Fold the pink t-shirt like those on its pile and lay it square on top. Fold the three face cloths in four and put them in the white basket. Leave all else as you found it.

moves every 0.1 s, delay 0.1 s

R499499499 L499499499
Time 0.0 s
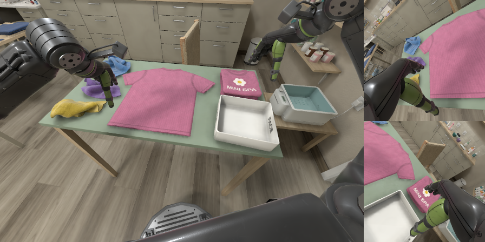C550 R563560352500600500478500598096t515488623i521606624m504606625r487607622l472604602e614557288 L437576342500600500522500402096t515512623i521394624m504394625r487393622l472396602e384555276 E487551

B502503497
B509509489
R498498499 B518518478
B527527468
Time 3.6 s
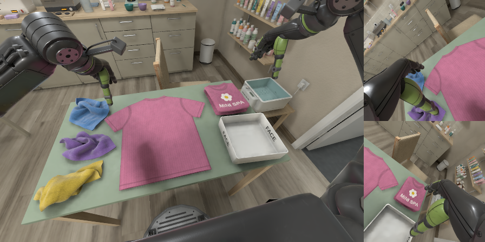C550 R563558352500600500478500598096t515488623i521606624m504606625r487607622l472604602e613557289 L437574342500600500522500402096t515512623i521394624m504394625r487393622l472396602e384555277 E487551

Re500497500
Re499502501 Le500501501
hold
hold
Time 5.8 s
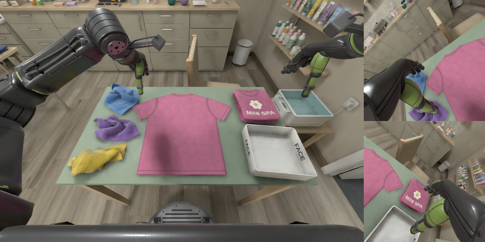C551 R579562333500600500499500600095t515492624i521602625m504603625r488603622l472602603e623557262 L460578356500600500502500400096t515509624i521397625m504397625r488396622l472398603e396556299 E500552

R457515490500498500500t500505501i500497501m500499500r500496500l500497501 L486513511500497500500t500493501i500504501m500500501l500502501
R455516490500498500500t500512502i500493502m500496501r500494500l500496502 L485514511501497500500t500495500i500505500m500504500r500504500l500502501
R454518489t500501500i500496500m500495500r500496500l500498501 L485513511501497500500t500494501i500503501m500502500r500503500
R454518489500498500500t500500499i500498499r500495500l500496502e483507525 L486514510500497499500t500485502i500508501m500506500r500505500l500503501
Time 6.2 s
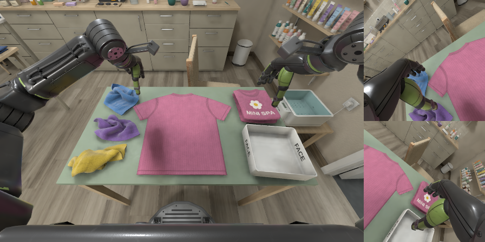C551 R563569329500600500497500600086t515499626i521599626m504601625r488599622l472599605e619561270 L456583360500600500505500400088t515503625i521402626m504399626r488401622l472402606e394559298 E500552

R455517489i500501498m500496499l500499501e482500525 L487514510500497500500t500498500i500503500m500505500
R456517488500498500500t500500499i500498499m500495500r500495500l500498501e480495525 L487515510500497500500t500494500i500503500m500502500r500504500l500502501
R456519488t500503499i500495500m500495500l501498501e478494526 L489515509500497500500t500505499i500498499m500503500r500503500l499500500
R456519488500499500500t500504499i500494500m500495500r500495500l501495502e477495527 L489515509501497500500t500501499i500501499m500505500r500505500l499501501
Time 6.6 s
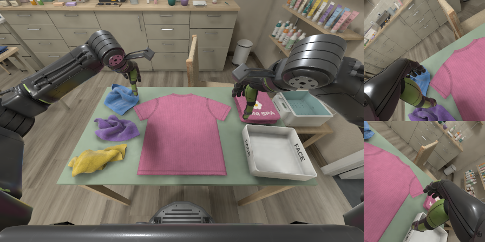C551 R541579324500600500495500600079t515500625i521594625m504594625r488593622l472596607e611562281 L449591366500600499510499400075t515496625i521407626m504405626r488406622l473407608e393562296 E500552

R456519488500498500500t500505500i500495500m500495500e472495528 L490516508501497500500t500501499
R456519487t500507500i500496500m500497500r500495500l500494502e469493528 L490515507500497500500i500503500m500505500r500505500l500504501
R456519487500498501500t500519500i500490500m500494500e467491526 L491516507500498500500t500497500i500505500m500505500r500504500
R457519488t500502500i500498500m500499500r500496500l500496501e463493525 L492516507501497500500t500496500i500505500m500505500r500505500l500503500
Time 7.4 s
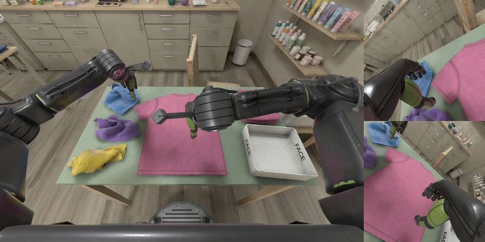C551 R502597314500600500491500600054t515514624i521582625m504584625r488584622l473586609e582555305 L442606373500600500519500402061t515492625i521415626m504417626r488417622l473417611e393568294 E500552

R455519484m500498500r500498500e449491513 L496518504500498500500t500496500i500505500l499495499
R456520484500499500500i500499500m499500500r500498500l500498500e448499508 L496518503500498500500t500496500i500504500l500493498
R457518484t500505500i500497500m500499500e450509504 L497515503501498500500t500496500
R459521484500499500500t500503500m500497500r500498500l500498500e453515500 L498518503t500494499i500503499m500503499l500498499
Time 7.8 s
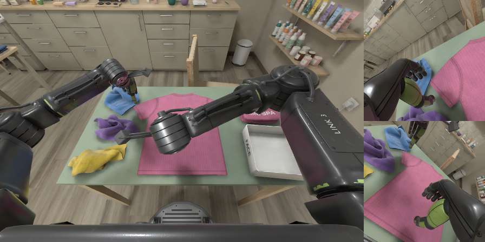C551 R482605308501600500489500599054t515512624i521581625m504582625r488582622l473583609e559553311 L440614375501600500522500402052t515487625i521421625m504421626r488421622l472411609e394571294 E500552

R463524486t500508500i500496500r500498500e459525496 L498519502t500487498i500506499m500504499l500499500
R465526487500499501500t500501500i500499500m500497500r500498500l500498500e465540491 L498519502500499500500t499499500i501500500m499500500l500508500
R470527490t500504500i500497500m500499500e473547487 L499518502i500498501
R476528492t500497500i501500500m500499500e480544485 L500518501
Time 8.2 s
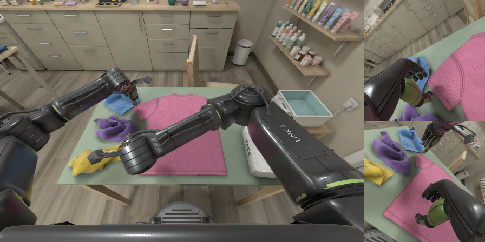C551 R465617302500600500488500599046t515518624i521578625m504579625r488580622l473581609e540564310 L439623377501600500523500403042t515480624i521424625m504423625r488421622l473416610e395574293 E500552

R482528494t500498500i500501500e486540484 L500515500t500503500m500499500
R487526495501499500500i500501500e491537484 L500512500
R491521496e496531485 L500509500500499501500
R495514498e498523488 L501506500
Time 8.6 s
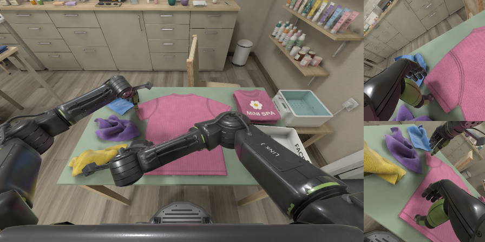C551 R458627300501600500488500599047t515516624i521578625m504578625r488579622l473581609e533582303 L438629377501600500523500403048t515484624i521421626m503422625r488421622l473419609e396577293 E500552

R498507499e500513493
Re500504498
L501498499
hold
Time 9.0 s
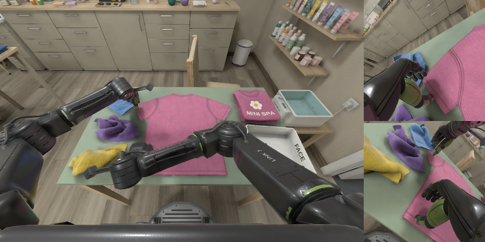C551 R456632300500600500488500599047t515516624i521578625m504578625r488579622l473581609e532588299 L438632378500600500524500403048t515485624i521421626m504422625r488421622l473419609e397578293 E500552

hold
hold
R501498498 L501498498
R502498498 L502497498
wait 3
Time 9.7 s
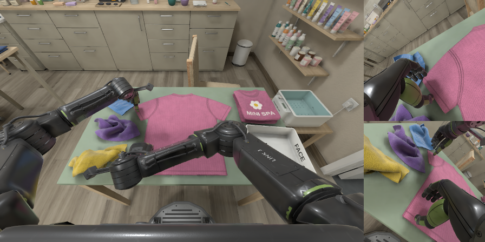C551 R456631300500600500488500599047t515516624i521578625m504578625r488579622l473581609e532588300 L438631377500600500524500403048t515485624i521421626m504422625r488421622l473419609e397578293 E500552

R500504500 L500504499
R500509501e501510495 L500509499
R499511501e502513493 L501511499501500500500
R499511502e502512493 L501511499
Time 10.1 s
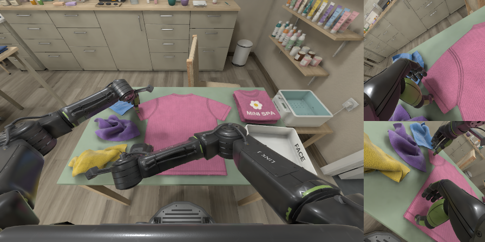C551 R456634301500600500488500599047t515516624i521578625m504578625r488579622l473581609e533590299 L438634377500600500524500403048t515485624i521421626m504422625r488421622l473419609e397579293 E500552

R500511502e502511493 L501510499
R500510501499501501500e502511493 L501510499
R500505500e501506496 L501506499
R501501499500500500500e500502499
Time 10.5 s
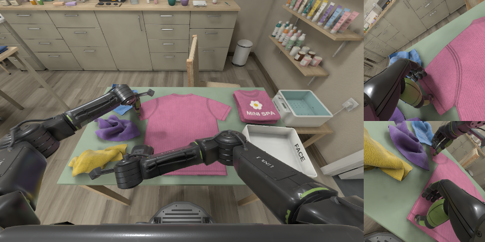C551 R455639301500600500488500599047t515516624i521578625m504578625r488579622l473581609e533595296 L438639378500600500524500403048t515485624i521421626m504422625r488421622l473419609e398581292 E500552

R501499499
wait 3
R501500499 L501499499
R501501499 L501501499
R501502499 L501502499
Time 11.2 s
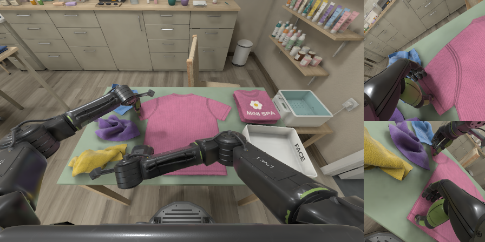C551 R455639301500600499488500599047t515516624i521578625m504578625r488579622l473581609e533596295 L438639377500600500524500403048t515485624i521421626m504422625r488421622l473419609e398581292 E500552

R501503499 L501502499
R501503499 L501502499
R501503499 L501502499
L501503499
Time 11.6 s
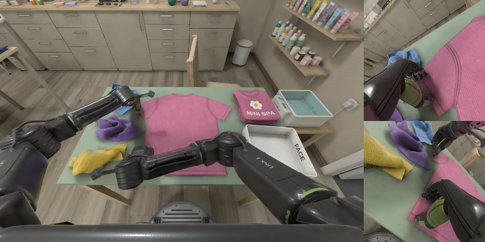C551 R455640302500600500488500599047t515515624i521578625m504578625r488579622l473581609e533596295 L438640378500600501524501403048t515485624i521421626m504422625r488421622l473419609e398582292 E500552

Lm501500500
hold
hold
R501502499r500496500l500496500 Li501501499r500504500l500504500
Rt500509499i500496500m500498500r500494500l500494500 Lt501491500i500505500m500502500r500507500l500507500
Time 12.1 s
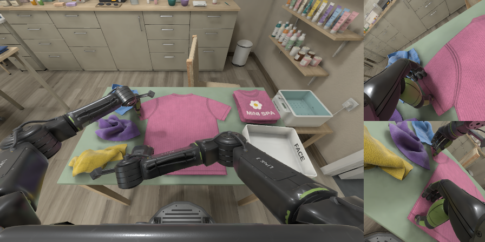C551 R455640302500600500488500599047t515515624i521578625m504578625r488579622l473581609e533596295 L438640378500600501524501403048t514485624i521422626m504422625r488421622l473419609e398582293 E500552

Rt501517497i500492499m500496499 Lt502483498i500509499m500504500
Rt502523495i500489498m500494499 L500503498t502476496i500512499m500506499
Rt502521495i500488498m500493499r500496500l500497500 Lt502478495i500513498m500508499r500504500l500504500
Rt501512498i500491499m500494500r500495500l500496500 Lt501489497m500507499r500505500l500505500
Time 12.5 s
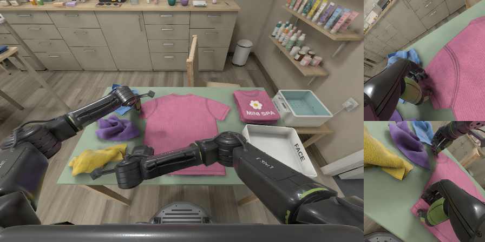C551 R455640302500600500488500599028t516529622i521572624m504575624r488574622l473575609e533596295 L438640378500600501524501403029t516471623i521429625m504425625r488427622l473425609e398582293 E500552

R501502498t500501501i500495500r500494500l500494500 Lt500499500i500504499m500505500r500507500l500507500
Rt499495503i500498501m500497501r500494500l500494500 Lt499505503i500500501r500506500l500506500
Rt499493503i500500501r500495500l500495500 L501502498t499507503i500498501r500505500
R501503498t499494502r500496500l500496500 L501503498t499506502m500500501l500503500
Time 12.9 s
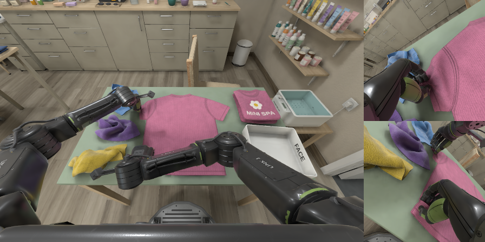C551 R455640302500600500488500599014t516537622i521565624m504568624r488567622l472568609e533596295 L438641378500600501524501403014t516464622i521437624m504433624r488435622l473433609e398582292 E500552

R501503498t499495501m500499501r500497500l500497500 Lt500505501i500498501m500501501r500502500l500502500
Rt500494501i500502500m500500501r499500500l500501500 Lt500506501i500497501m500499501r500499500l500499500
Rt499491502i500504501m500502501r500505500l500505500 Lt500508501i500494501m500497501r500495500l500495500
Rt500490502i500506501m500504501r500508500l500508500 Lt500510502i500492501m500496501r500492500l500492500
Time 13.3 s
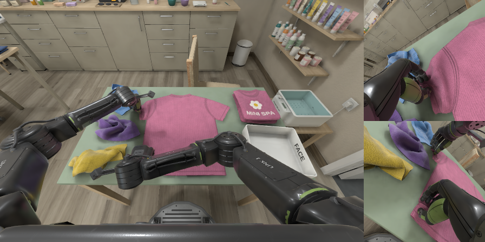C551 R455640302500600500488499599019t515532623i521565624m504567624r487564622l472566609e533596295 L438641378500600501524501403018t515468623i521437624m504433624r488436622l473434609e398582293 E500552

R501502498t500490502i500506501 Lt500509502m499495501l500493500
Rt500490501i500506501m500504501 L500503498t500509501i500493501
Rt500491501 Lt500508501m499496501
R502503499i500503500m500503501 Lt500508501i501496501m500497501
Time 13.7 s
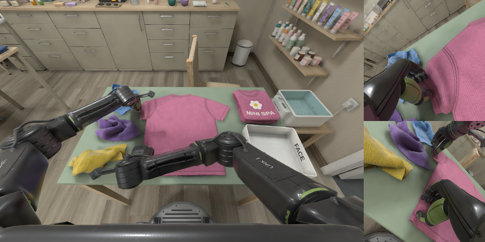C551 R455640302500600500488500599030t515525624i521570625m504570625r488571622l472573609e533596295 L438640378500600501524501403030t515475624i521430625m504430625r488429622l472427609e398582293 E500552

Rt500499500i500501500m500502501r500496500l500496500 Lt500503501i501498501m500498501r500503500l500503500
Rt500508499i500497499m500499500r500494500l500494500 Lt501493499i500503500m500502500r500505500l500505500
Rt501515497i500492499m500497499 Lt502483496i500508498m500504499
R501502499t502523494i500488498m500495499 L500503498t502476493i499512497m500506498l500503500
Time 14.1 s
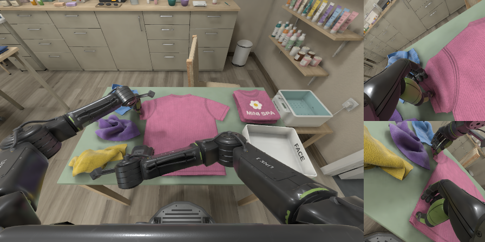C551 R455640302500600500488500599030t515525624i521570625m504571625r488567622l472569610e533596295 L438640378500600501524501403031t515475624i521429625m504429625r488432622l472430609e398582293 E500552

R501502499t502524492i500488497m500494499 Lt502478493i499512497m501507498r500502500l500502500
Rt502519493i500489497m500493499r500498500l500498500 L500502498t501484494i500510498m500506499r500502500l500503500
R502502498t500507498i500493499r500497500l500497500 Lt501493498i500505499r500503500l500504500
Rt500500501i500496499m500498500r500496500l500496500 L500502498t500500501i500503500r500504500l500504500
